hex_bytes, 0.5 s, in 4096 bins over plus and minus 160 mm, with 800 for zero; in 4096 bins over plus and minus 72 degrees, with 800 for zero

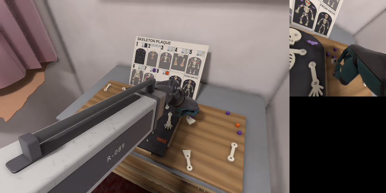R 146 551 485, -1 100 -3, 88 2 48, 0, tips 17 37 103, 19 59 103, 7 33 74, -8 29 68, -17 31 60. Base. Camera 1382, -4 66 75, 100 6 0

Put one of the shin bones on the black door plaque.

7FF36880F82780BBC1FF5800800800800800800800800800800800800800800800800800800
